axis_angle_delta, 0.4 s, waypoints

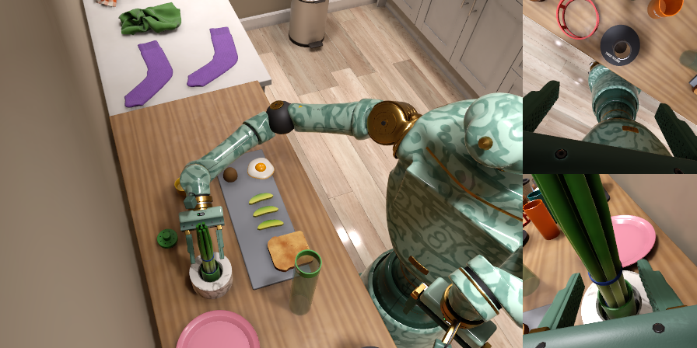R 562 -358 129, 45 79 -42, 86 -50 -1, 62. L 391 132 364, 0 0 -100, 0 -100 0, 110. Base. Camera 799 119 1196, -39 -44 -81, -76 65 1

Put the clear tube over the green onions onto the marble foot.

right position: -4.2 -3.4 3.6; rotation: -0.42 0.73 -0.53 0.6; gripper: 8.4
left position: 0.0 -0.1 0.0; rotation: 0.63 0.77 0.12 0.3
base: 0.0 0.1 0.0
